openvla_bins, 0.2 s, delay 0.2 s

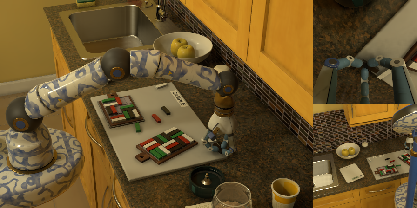R 208 151 1677, 1 84 54, -53 -45 72, 15, tips 0 -15 132, 14 8 133, -14 7 133. Base. Camera 1056, -1 -84 -54

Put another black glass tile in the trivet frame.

119 117 127 128 142 137 22 128 128 128 128 128 128 128 128 128 128 128 128
